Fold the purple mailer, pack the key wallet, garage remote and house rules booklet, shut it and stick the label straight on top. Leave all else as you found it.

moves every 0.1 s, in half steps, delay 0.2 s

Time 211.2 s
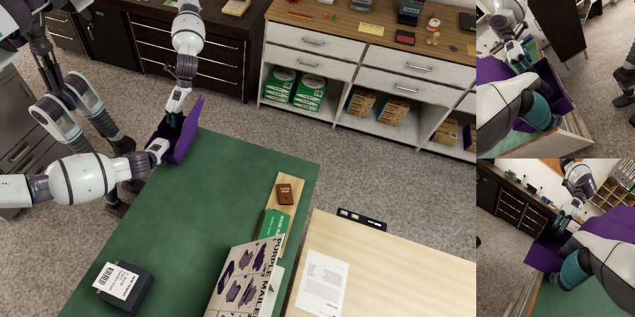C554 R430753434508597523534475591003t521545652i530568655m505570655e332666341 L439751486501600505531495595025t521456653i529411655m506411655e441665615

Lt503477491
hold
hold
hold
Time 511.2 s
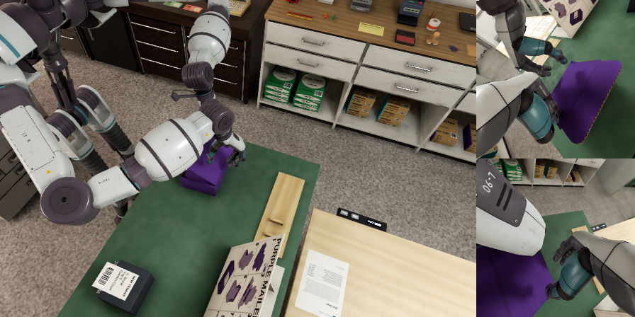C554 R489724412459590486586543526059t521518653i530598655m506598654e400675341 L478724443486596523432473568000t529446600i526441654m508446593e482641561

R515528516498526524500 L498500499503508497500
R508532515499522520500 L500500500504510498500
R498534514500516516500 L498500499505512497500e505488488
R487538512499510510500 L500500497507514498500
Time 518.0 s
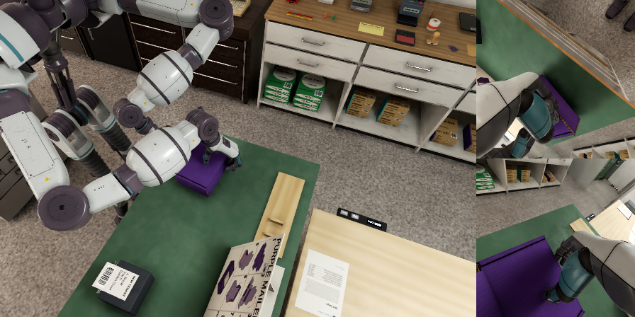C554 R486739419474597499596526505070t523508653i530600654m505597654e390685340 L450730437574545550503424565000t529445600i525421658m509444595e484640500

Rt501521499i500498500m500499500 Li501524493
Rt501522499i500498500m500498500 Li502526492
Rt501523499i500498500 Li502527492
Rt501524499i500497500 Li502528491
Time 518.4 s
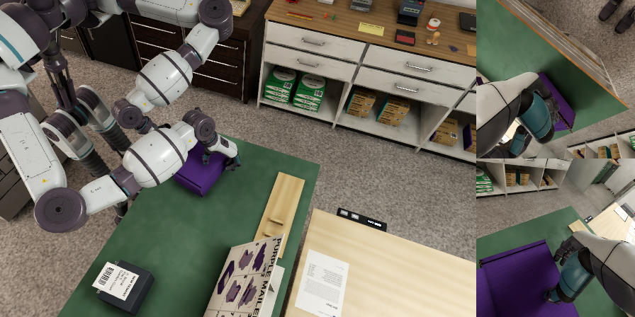C554 R486739419476597499597524505067t521509653i530598654m505596654e389685339 L449728437572544553503422562000t529445600i525424658m508446593e483640500

L489502504i503529491
Rt501523499i500499500 L486506507511508499500i504529490m497498502
Rt501522499i500501500 L484510507i505528490
Rt499506500i500504500m500504501 L481508507i500525490m498497503
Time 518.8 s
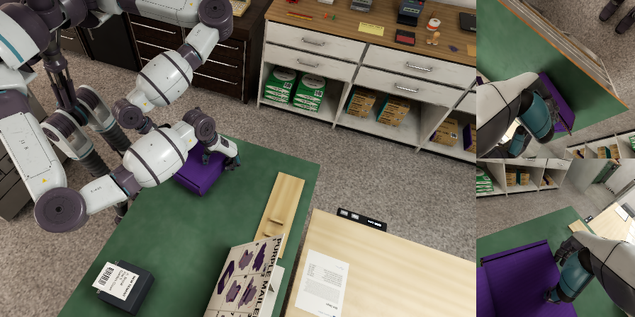C554 R486738419475597499597525505066t521509653i530595654m505595654e389685339 L449729438572545553502422562000t529445600i524429657m508448591e484640500

Rt499505500 L475502511
Rt500509499 L469498515i504525490m498496504
Rt499516499 L463492521i506524490
Rt498523499 L459484523i506524490m499494506
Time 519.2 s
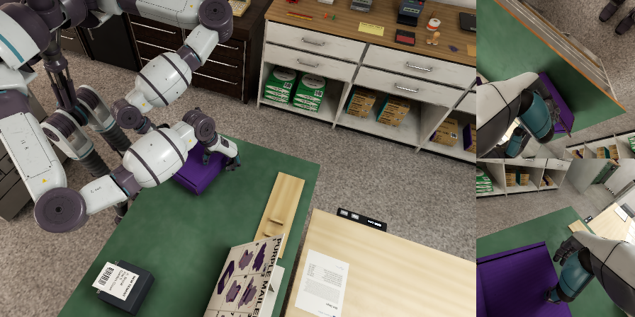C554 R486739419476597499597524505071t522506653i530598654m505597654e389685339 L447730439572545553502422563000t529445600i525436655m507449588e483642500

Rt498526499 L461476522m499494506
Rt497528499 L466476518i506524489m499494507e495484472
Rt499527498 L479484509m499494507
Rt501527498 L487494502m499494507
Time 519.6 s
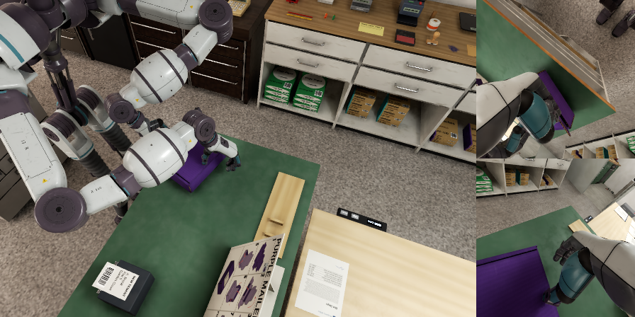C554 R486739419476597499597524505072t522506653i530598654m505598655e389685339 L441727443572545553503422563000t529446600i526442653m507447590e483642499

Rt502525498 Li505519491m499493507
Rt503524498 L493500499
Rt504522498 Lm499494506
Rt503500500 Li501506497m500499501
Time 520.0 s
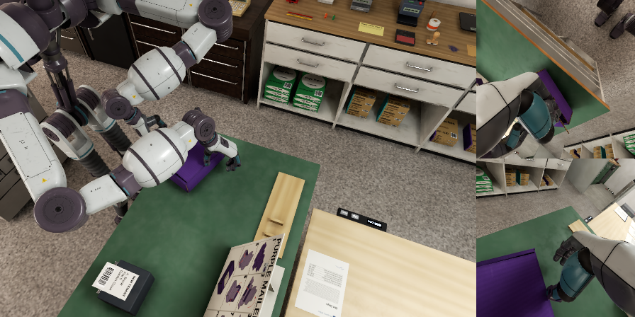C554 R486739419476597499597524505061t518517653i530598654m505598655e389685339 L439725445571545554502422562000t529446600i526442653m508446593e483641499

Rt501485502 Li499497501
Rt500482502 Li499495502m501504497
Li499493503m501504496
Rt500492501 Lm501504496
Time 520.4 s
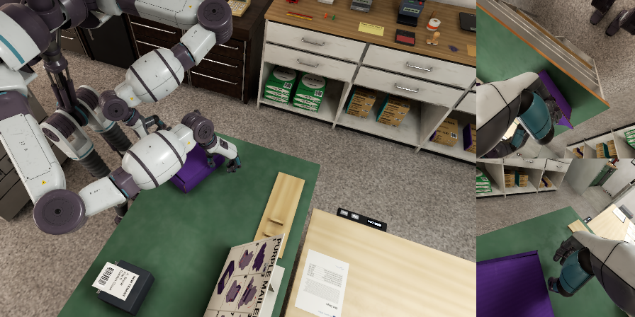C554 R487741419479598499598521505047t522530652i530598654m505598655e387686339 L438725444574542553504419559000t529447600i528450649m507441598e483640496

Rt500495500
Rt500495500
hold
hold
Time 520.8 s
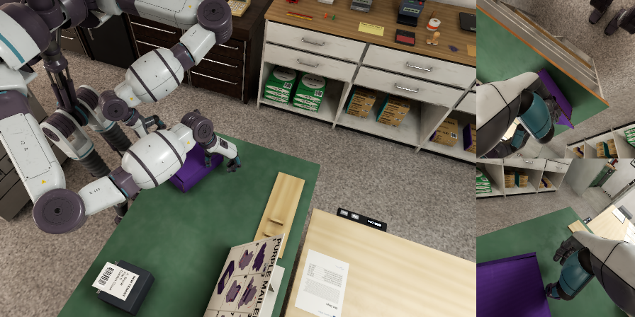C554 R487741419479598499598521505059t521518653i530598654m505598655e387686339 L438725445574542553504419558000t529446600i527443652m508446593e482640496

hold
Rt501499501
hold
R501486498
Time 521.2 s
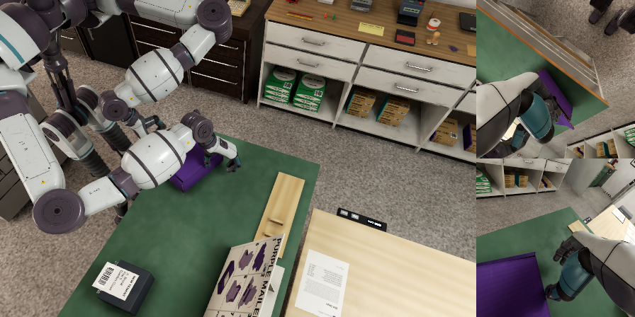C554 R487741419479598499598521505062t521516653i530598654m505598655e387686339 L438725445574542553504419558000t529446600i527443652m508446593e482640496

R504460495t502500500
R500446494499508502500t501501500e512474492
R491454495500518506500e511478493
R481472497501528508500t499501500
R477486496501534508500
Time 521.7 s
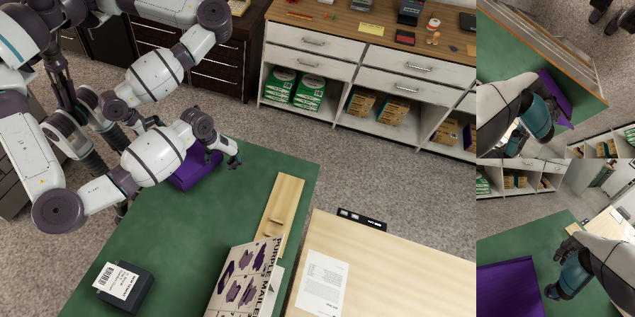C554 R487735418479598499598521505062t522516654i530598654m505598655e389683338 L438725444574542553504419558000t529446600i527443652m508446593e482640496

R473494498501536508500
R471498497501536511500
R470502498501536511500
R472506499502536510500
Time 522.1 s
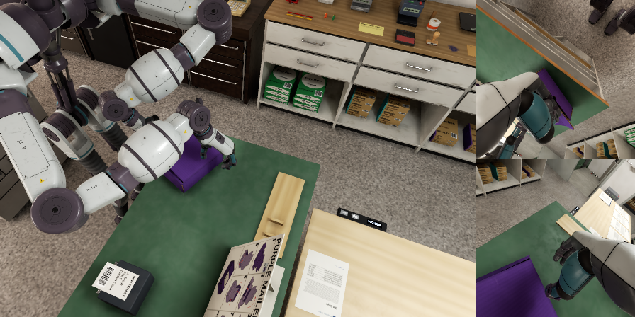C554 R482729418474596506595526481061t521517654i530598654m505598655e389683338 L438725445574542553504419558000t529446600i527443652m508446593e483640496

R470510501502536510500
R467512501502536510500
R468518504504532508500e489516504
R469526505505528507500 Li499499500
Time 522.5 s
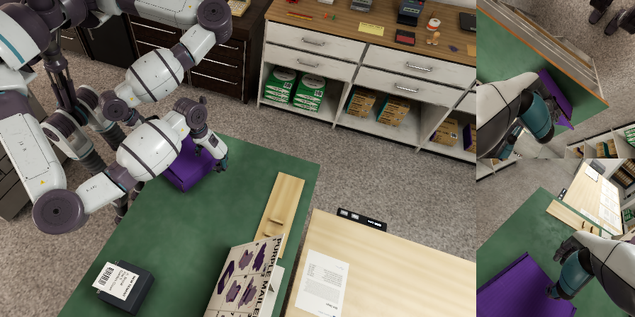C554 R476730418470594515584533458061t521517654i530598654m505598655e387687339 L438725445574542553504419558000t529446600i527443652m508446593e483640496

R474534509502518504500
R478542513
R487534512 Li500499501
R495516506 Li500498501
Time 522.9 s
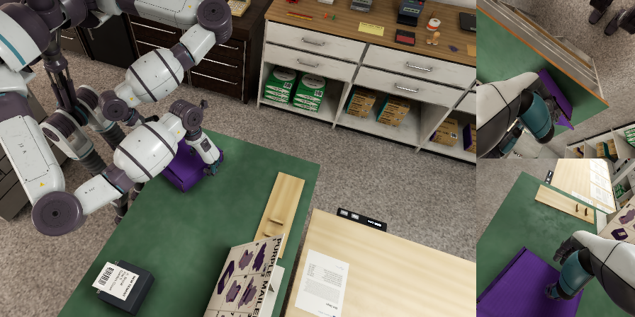C554 R470734419470593524574538444061t521517654i530598654m505598655e384691340 L438725445574542553504419558000t529446600i526444652m508446593e482640496

hold
R499504502t501501499
Li499499501
R499502502500500500500
Li500501500
